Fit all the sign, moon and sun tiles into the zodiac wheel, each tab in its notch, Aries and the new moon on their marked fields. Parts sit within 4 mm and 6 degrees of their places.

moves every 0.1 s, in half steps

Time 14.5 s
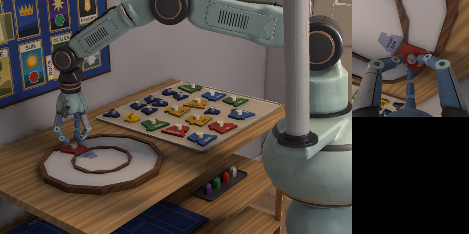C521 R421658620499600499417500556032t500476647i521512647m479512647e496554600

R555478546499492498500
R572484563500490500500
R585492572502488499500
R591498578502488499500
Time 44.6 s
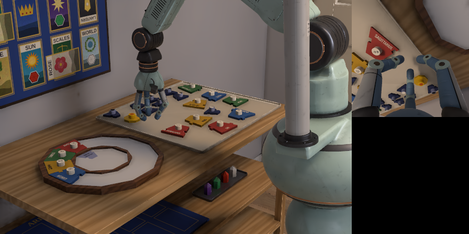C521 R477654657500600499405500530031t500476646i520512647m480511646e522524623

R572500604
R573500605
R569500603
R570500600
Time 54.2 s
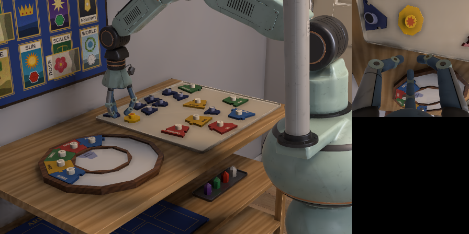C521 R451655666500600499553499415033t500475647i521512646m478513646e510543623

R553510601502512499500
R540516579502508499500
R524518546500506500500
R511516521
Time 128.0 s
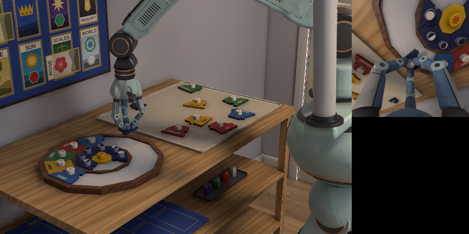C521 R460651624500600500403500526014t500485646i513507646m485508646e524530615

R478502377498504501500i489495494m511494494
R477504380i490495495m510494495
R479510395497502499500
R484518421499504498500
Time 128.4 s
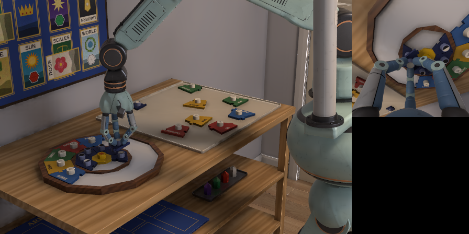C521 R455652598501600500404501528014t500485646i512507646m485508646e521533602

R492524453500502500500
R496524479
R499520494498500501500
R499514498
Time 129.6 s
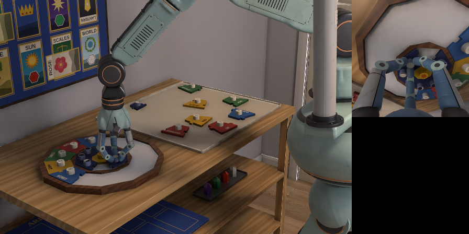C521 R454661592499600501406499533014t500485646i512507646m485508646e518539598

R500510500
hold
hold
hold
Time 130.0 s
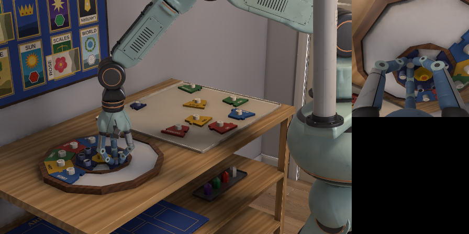C521 R454662592499600501406499533014t500485646i512507646m485508646e518540598

Rt500504499i495498498m505497498
Rt500501500i499500500m501500500
Rt500498500i502501500m498501500
Rt500496500i503502500m497502500
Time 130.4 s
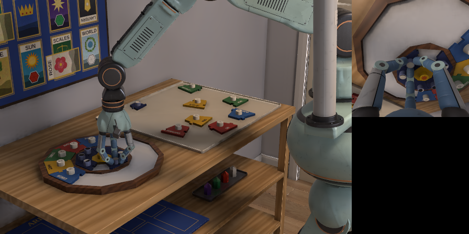C521 R454662592499600501406499533017t500484646i514508646m484509647e518539598

Rt500493500i506504500m495503500
Rt500493500i506503500m495503500
Rm497501500
hold
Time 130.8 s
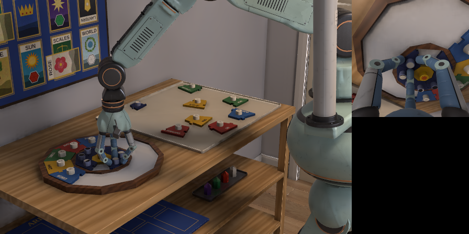C521 R454662592499600501406499533031t500477646i520511646m479512647e518540598

R500496500
R500490500
R501484502
R506476506
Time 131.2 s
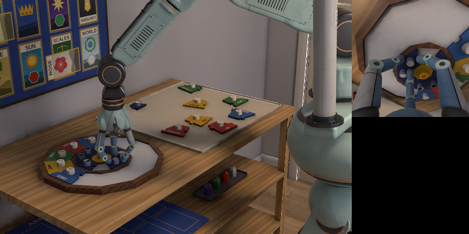C521 R454660592499600501406499533031t500476646i520511646m479512647e519538598

R523474521
R546474540
R565480556500498500500
R582490571
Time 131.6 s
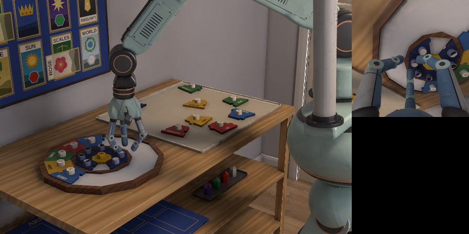C521 R463654600499600500405499533031t500476646i520512646m479512647e524528603

R591498578501498497500
R595500580501496497500
R593500581
R592500579499498498500
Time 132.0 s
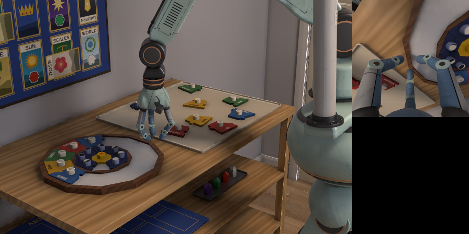C521 R483654617499600500405499531031t500476646i520511646m479512647e531518613

R593500581499498498500
R592500579
R592500579502498499500
R592500579
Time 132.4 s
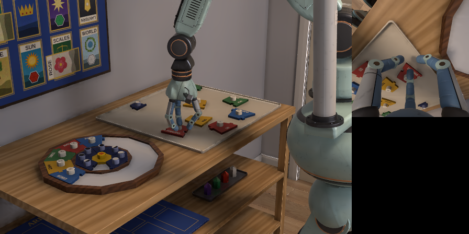C521 R503654635499600500404499529031t500476646i520511646m479512647e540512625

R593500581501498497500
R593502581501498497500
R587506575501498497500
R580510568
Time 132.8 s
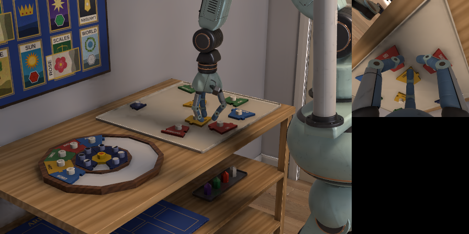C521 R524655652500600499404500528031t500476646i520511646m479512647e549510637

R562514554500498500500
R537518533
R518518517
R506514506
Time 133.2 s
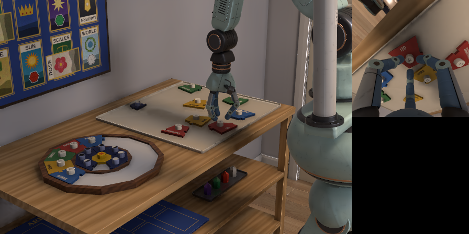C521 R533658661500600499404500527031t500476646i520511646m479512647e552512645

hold
R500502500
hold
hold
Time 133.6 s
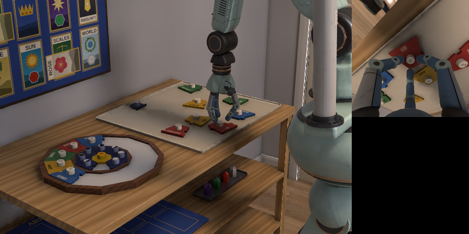C521 R533659661500600499404500527031t500476646i520511646m479512647e552512645

hold
R499516498
R499530498
R498524501502500499500
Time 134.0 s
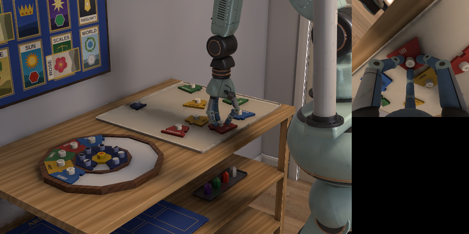C521 R533663661500600499404500527031t500476646i520511646m479512647e550515646

hold
hold
hold
Rt500510500i491495500m509495500
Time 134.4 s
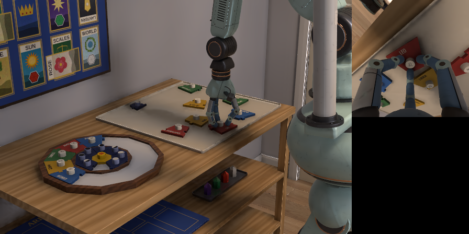C521 R533663661500600500404500527031t500477646i520511646m479511647e549516647

Rt500502499i497498499m504498498
Rt500502500i498499500m503499500
Rt500504500i496498500m504498500
Rt500503501i497499501m503499501
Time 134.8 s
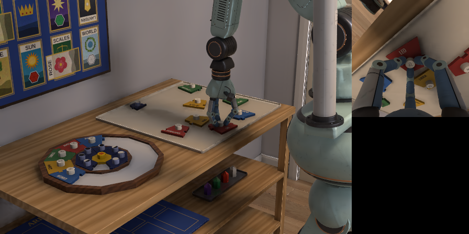C521 R533663661500600500404500527019t500482646i515509646m485509647e549516647

Rt500504500i496498500m504498500
Rt500503498i496498497m505497497
Rt500508496i490494494m511494494
Rt500512493i484491490m516491490
Rt500512494i485491491
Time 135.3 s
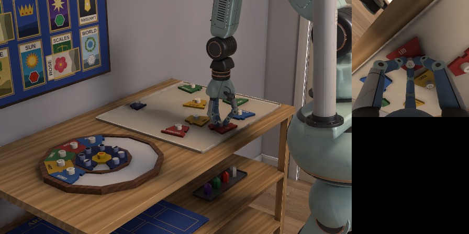C521 R533663661500600500404500527016t500483646i514508646m486508646e549516647

R500494500
R500486500
R494474494500502500500
R486462485500504500500
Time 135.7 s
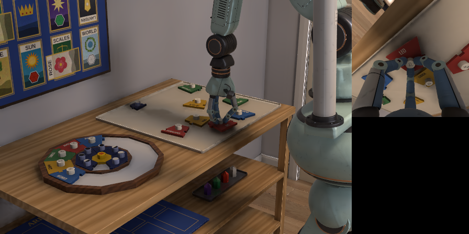C521 R533660660500600500404500527016t500484646i514508646m487508646e551513645

R465458467500510500500
R439462444500518500500
R418472426498522501500
R408484416498526501500
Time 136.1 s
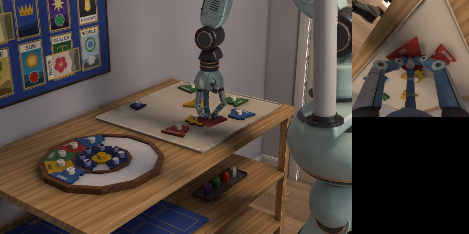C521 R521652649500600500408500539016t500484646i514508646m487508646e549508634

R406494410498528501500
R403500409498528501500
R403500409498528501500m514490492
R405500411498528501500
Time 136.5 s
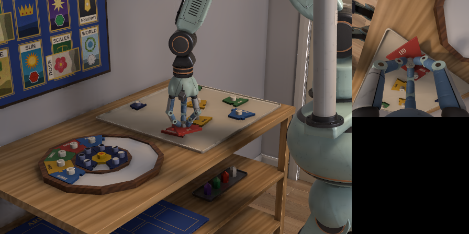C521 R500651630500600500418500557016t500484646i514508646m486508646e539511621

R406500413498528501500
R405502411498528501500
R405502411498528501500
R405500411498526501500
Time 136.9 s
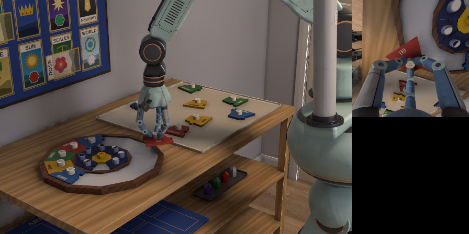C521 R479651610501600500432500573016t500484646i514508646m486508646e531518609

R405500411498526501500
R406500413498528501500
R405500411498528501500
R406500413501528502500
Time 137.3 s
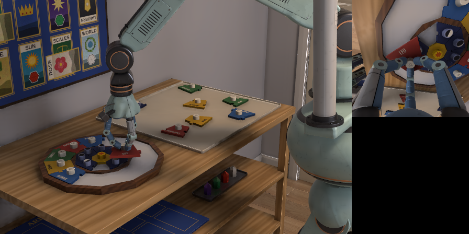C521 R458651590501600500448501586016t500484646i514508646m486508646e522531598

R410506417501526502500
R419514423499524503500
R435520441498518501500
R459524464498512501500
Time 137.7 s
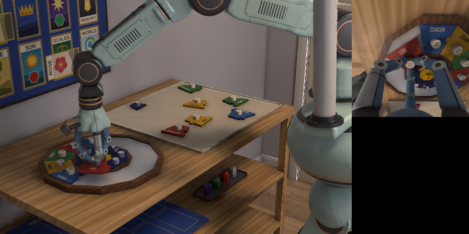C521 R441654574502600500464500593016t500484646i514508646m486508646e515549588

R479524485
R492516495
R499510498499500503500
R500504500
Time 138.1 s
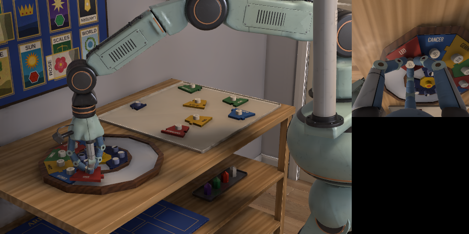C521 R439658571501600500466501594016t500484646i514508646m486508646e514555587

hold
hold
R500504500502500499500
R500508500501500497500
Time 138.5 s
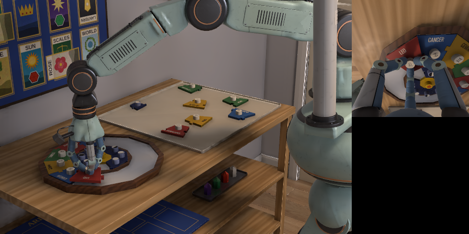C521 R439659571501600500466500594016t500484646i514508646m486508646e514556586

R500512500501502497500
R500514500
R500512500500500500500
R500510500
